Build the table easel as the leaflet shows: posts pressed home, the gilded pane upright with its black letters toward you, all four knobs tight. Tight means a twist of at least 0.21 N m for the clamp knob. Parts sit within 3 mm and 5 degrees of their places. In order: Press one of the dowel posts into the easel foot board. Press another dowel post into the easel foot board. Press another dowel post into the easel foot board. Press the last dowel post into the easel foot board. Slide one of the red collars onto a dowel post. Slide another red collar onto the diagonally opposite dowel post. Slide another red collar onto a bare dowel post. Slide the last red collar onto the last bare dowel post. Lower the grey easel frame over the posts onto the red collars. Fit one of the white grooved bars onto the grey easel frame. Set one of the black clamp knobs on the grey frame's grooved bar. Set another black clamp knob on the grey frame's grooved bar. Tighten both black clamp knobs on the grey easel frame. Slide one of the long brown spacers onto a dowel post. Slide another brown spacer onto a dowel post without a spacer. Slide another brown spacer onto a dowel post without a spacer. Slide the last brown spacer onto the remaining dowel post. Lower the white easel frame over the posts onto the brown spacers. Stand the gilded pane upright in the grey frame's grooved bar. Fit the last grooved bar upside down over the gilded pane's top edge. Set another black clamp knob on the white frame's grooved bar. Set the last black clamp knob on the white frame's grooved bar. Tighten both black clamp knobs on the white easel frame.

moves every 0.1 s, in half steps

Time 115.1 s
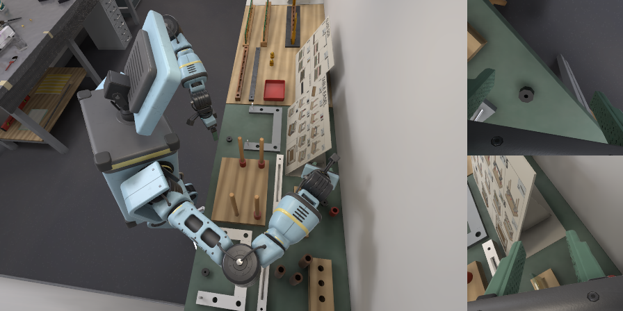C559 R564713362532569565590499457047e492676270 L448743431499600500451500587110e419646489

R560576413e493516492
R547584413500502500500
R535586414
R521592417
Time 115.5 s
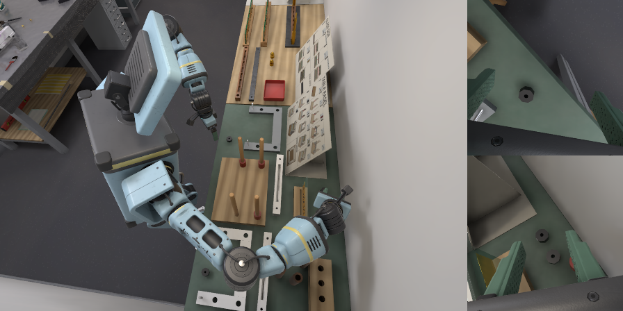C559 R575733341531569565590500457047e490681269 L448743431499600500451500587110e419646489

R513592419
R509580431
R504564444
R502544464
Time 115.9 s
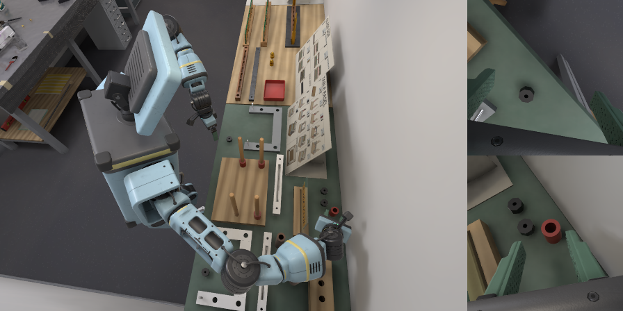C559 R577750327531569566591500458047e489687268 L448743431499600500451500587110e419646489

R502526479
R502512491
hold
hold
hold
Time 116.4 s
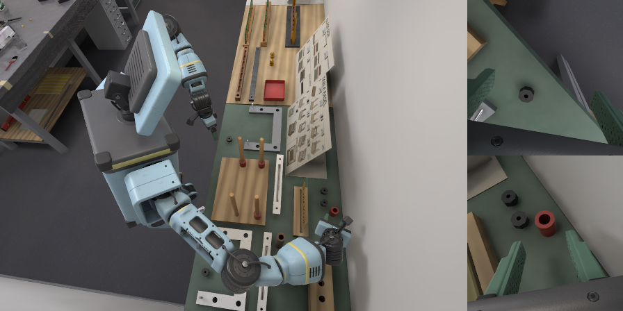C559 R577752325531569566591500458047e490688268 L448743431499600500451500587110e419646489

R506514513
R514528527
R519538536
R520540540
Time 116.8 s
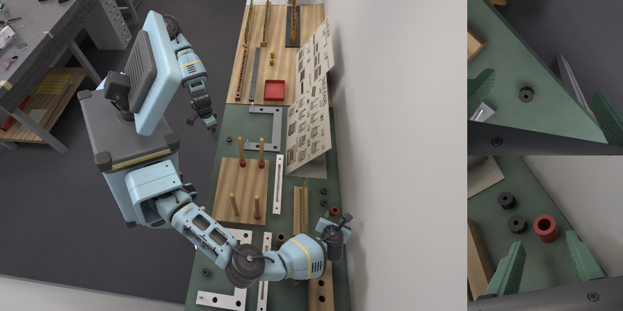C559 R579756329530569566591500458047e493691273 L448743431499600500451500587110e419646489

R518540539
R517536535499502498500
R514530527
R510522520
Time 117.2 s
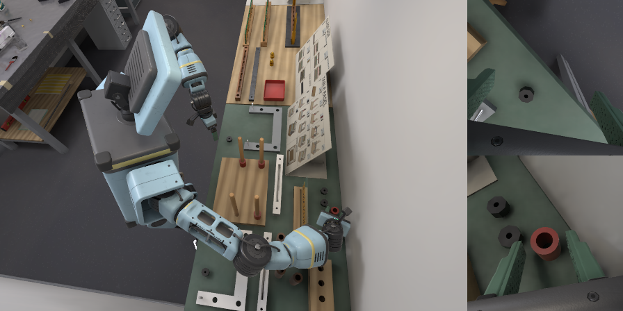C559 R583765338531569566590500457047e498696281 L448743431499600500451500587110e419646489

R505510511
hold
hold
hold
R500500500500500500460
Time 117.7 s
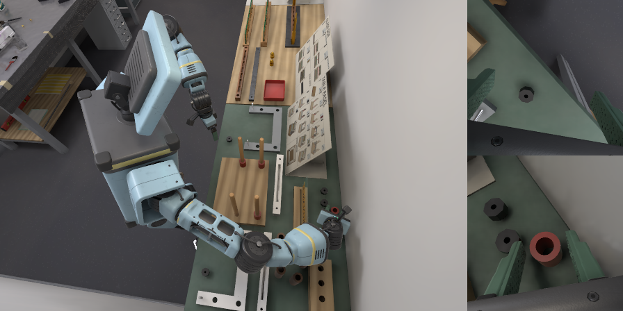C559 R583766340531569566590500457047e498696282 L448743431499600500451500587110e419646489

R500500500500500500460
R500500500500500500460
R500500500500500500468
R500498500
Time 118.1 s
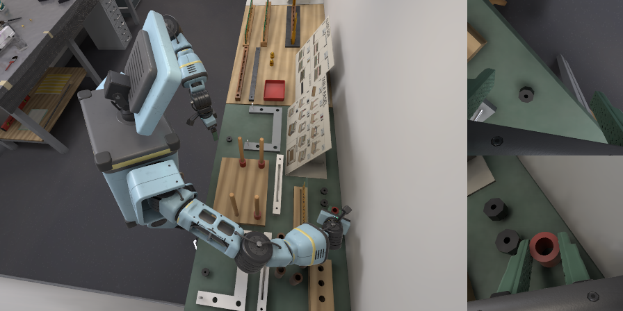C559 R584766340531569566590500457030e498696282 L448743431499600500451500587110e419646489

R500484500
R501464502
R499434504
R492414509e491450476
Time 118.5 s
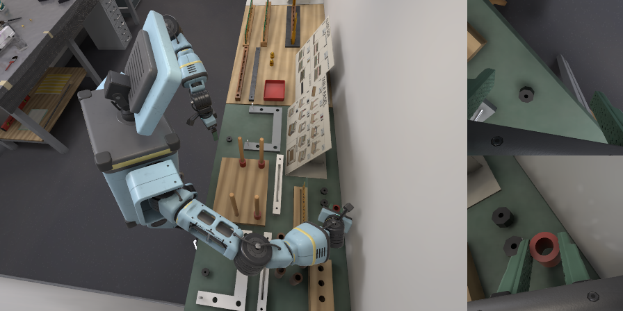C559 R584758340532569566590500457030e498692279 L448743431499600500451500587110e419646489

R475408528500496500500e488446472
R457410552500490500500
R442418572499478502500
R434416580500468500500
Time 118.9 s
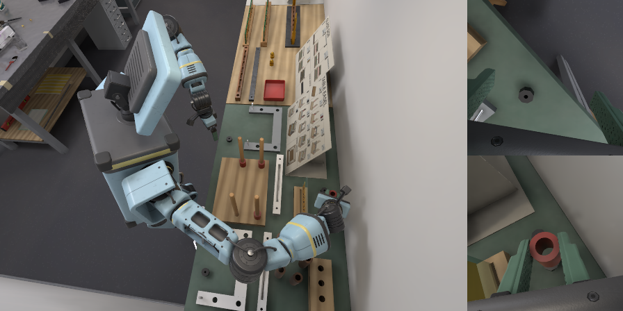C559 R575738350527569567593499464030e495682274 L448743431499600500451500587110e419646489

R428424586500458500500
R423428590501450502500
R419434593501446502500e523478535
R417442594500446500500e528478544
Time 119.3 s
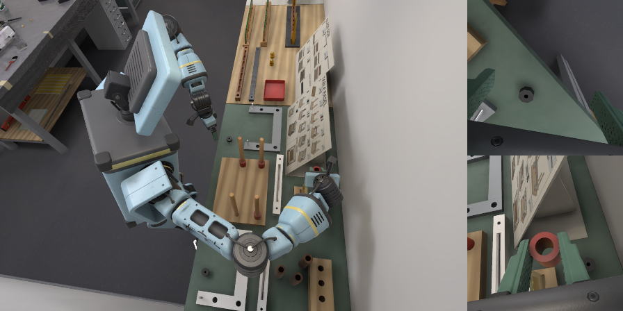C559 R559723368502570572600499498030e498678278 L448743431499600500451500587110e419646489

R414448597502446499500e530480552
R413452595501446502500
R415454594501446502500
R415454594500448500500
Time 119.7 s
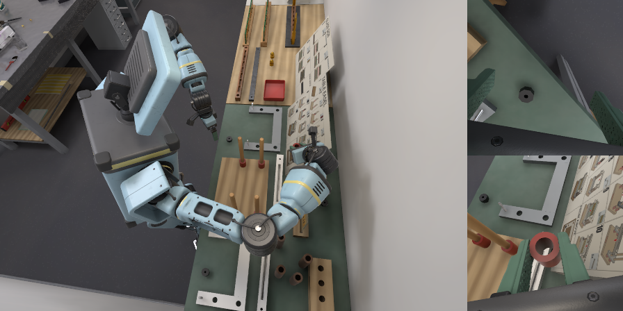C559 R540712388473570566592499538030e505674292 L448743431499600500451500587110e419646489

R415456592500448500500
R414454590500448500500e525476597
R416456590501448502500e519474607
R418456589500450500500e513478615
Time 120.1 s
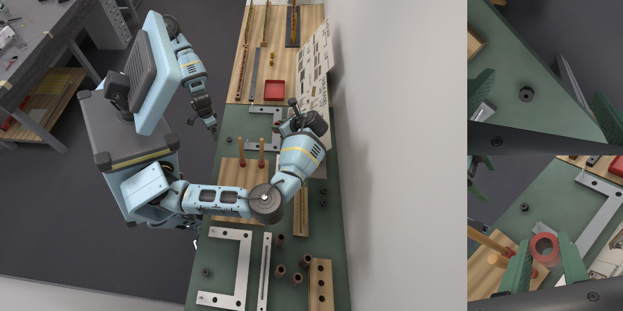C559 R521702408449570551570500571030e510669312 L448743431499600500451500587110e419646489

R420458589500450500500e503480622
R423456586500452500500e492476626
R432462573500458500500
R446472556500466500500
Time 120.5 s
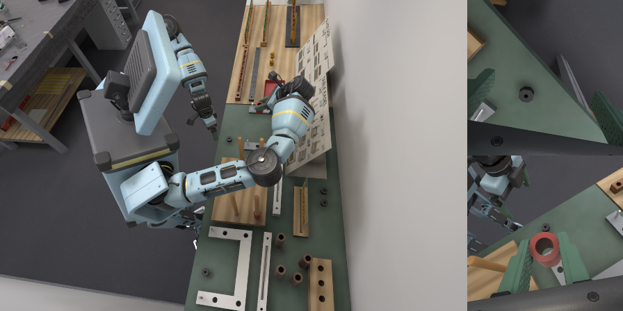C559 R504693426434570529541501591030e509665339 L448743432499600500451500587110e419646489

R465480538501478502500
R480488523501486502500
R490496509
hold
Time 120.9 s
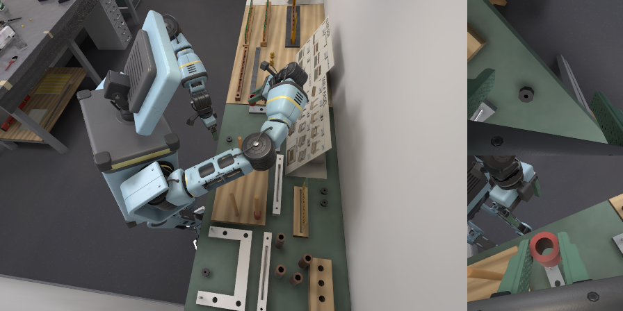C559 R498690432431569520529501596030e506664349 L448743431499600500451500587110e419646489

hold
B500500499
B499500494
B497501485
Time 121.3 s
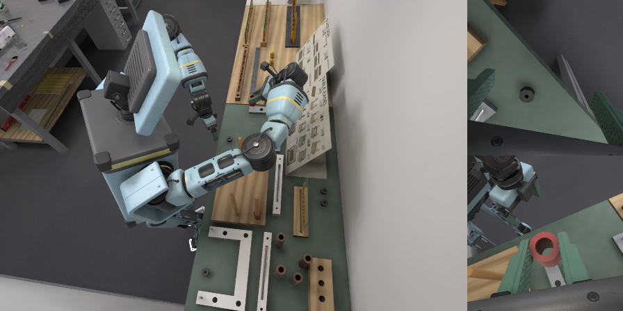C559 R499690431431569521530501595030e506664348 L448743431499600500451500587110e419646489

B494502474
B492502463
B490502453
B488503444
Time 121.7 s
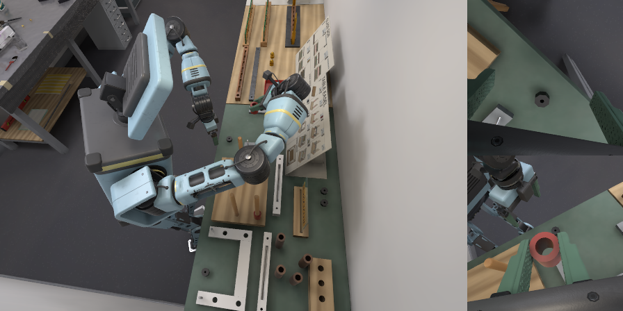C559 R501690418433569528540501592030e499664335 L451743424499600500461500592110e428646485

B486504437
B485504431
B485505427
B484505424
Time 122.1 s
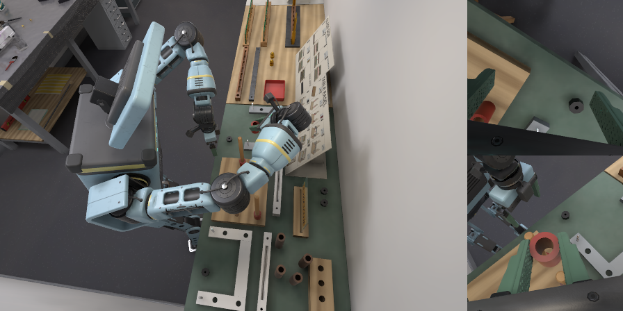C559 R501690393441569542558501581030e482664313 L453743409499600500481500598110e443646473

B484505422
B484505422
B484504424
B484504428
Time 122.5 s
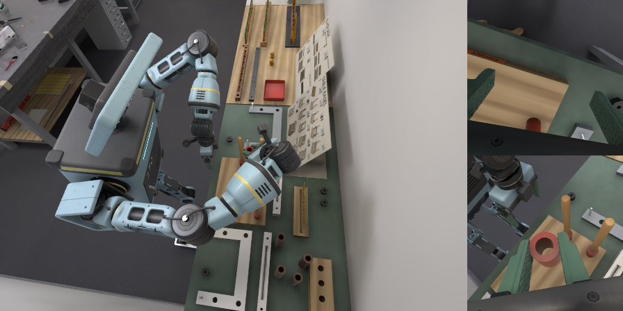C559 R494690366452569554576501565030e457664292 L452743392499600500504500600110e457646457

B486504433
B487504439
R502500501 B489503446
B491502455
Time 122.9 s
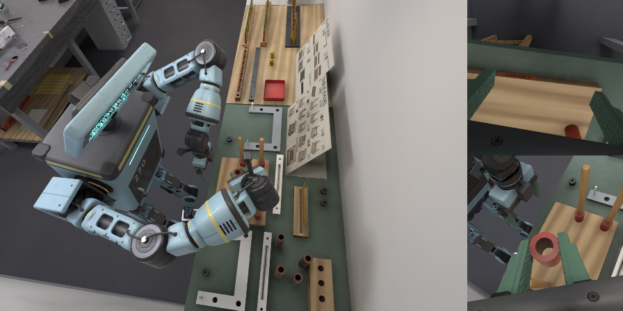C559 R485690345463569562587501550030e434664280 L448743379499600500523500597110e466646441

B493502465
B494501476
B497501487
R501500502
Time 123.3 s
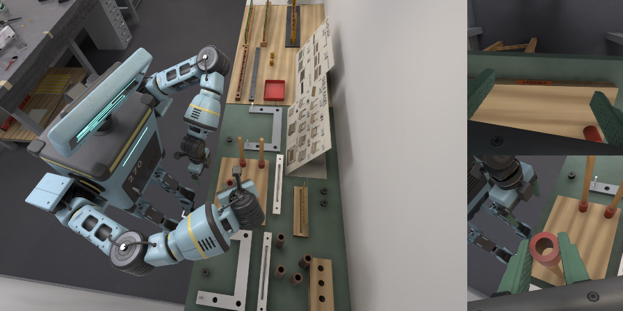C559 R479690337468569565590501543030e424664276 L445743374499600500531500595110e468646435

hold
hold
hold
R498498501499500498500
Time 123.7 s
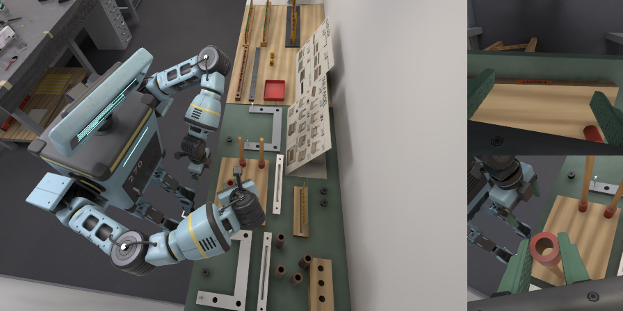C559 R480690337468569565590501543030e424664276 L446743374499600500531500595110e468646435

hold
hold
hold
R497510497
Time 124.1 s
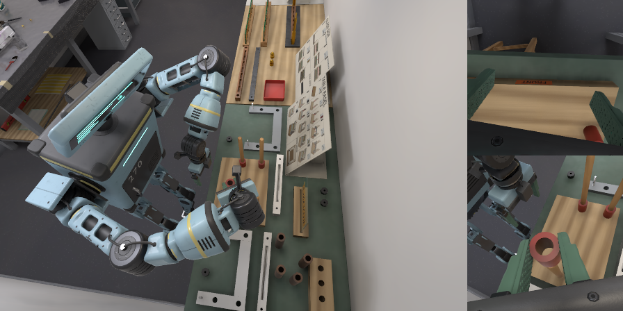C559 R480690337469569565590501543030e424664276 L445743374499600500531500595110e468646435

R494522493500502500500
R494536493
R496542495
R499536498
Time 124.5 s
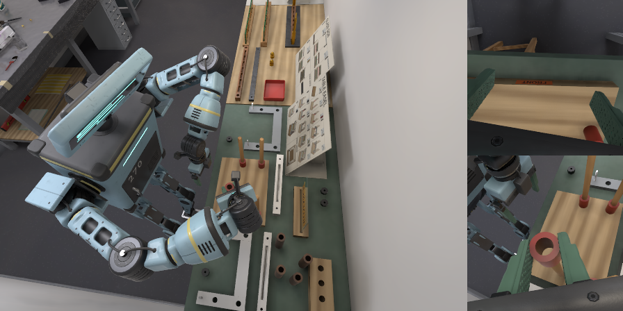C559 R479696336469569565591500542030e423667273 L445743374499600500531500595110e468646435

R502524499
hold
R500504500
hold
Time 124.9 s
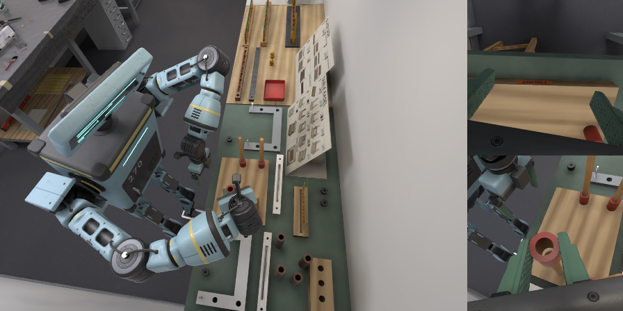C559 R479700336469569565591500542030e423669272 L445743374499600500531500595110e468646435

hold
R500502500
R500504500
R500508500
R500510500
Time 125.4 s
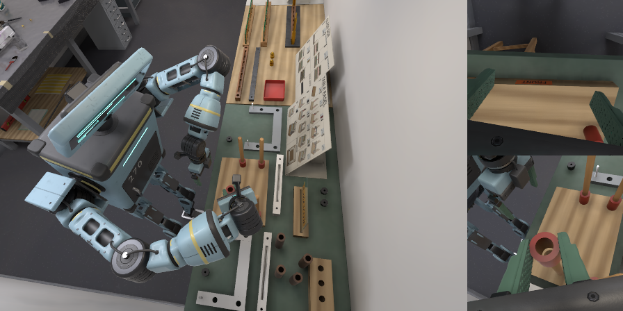C559 R479701336469569565591500542030e423669272 L445743374499600500531500595110e468646435

R500510500
R500508500
R500508500
R500510500
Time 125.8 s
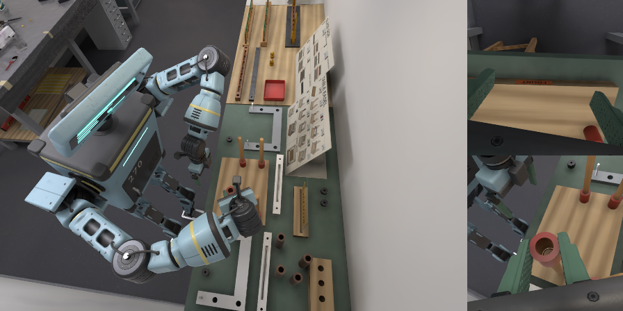C559 R479703336469569565591500542030e423670272 L445743374499600500531500595110e468646435

R500508500
hold
hold
R500518500
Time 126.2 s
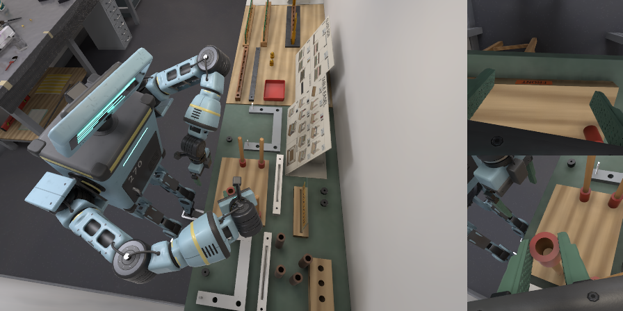C559 R479704336469569565591500542030e423671272 L445743374499600500531500595110e468646435

R500540500
R500564500
R500580500e501534498
R500590500e502538499
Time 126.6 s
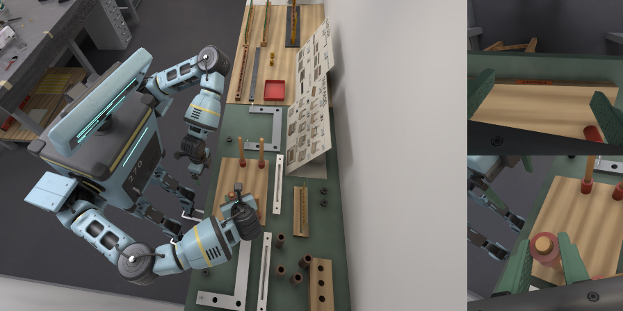C559 R479717336469569565591500542030e423677271 L445743374499600500531500595110e468646435

R500590500e503542503
R500592500
R500592500
R500592500
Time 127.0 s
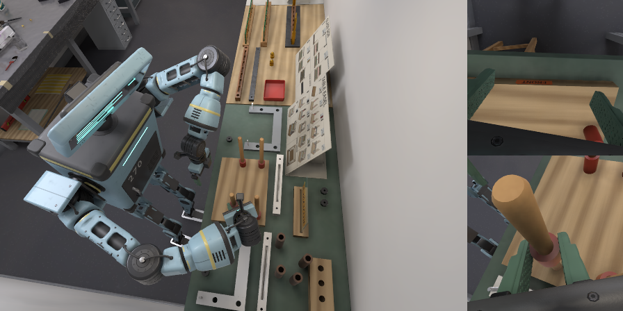C559 R479737336469569565590500543030e424687272 L445743374499600500531500595110e468646435

R502588499
R500580500500500500500
R500570500
R500550500
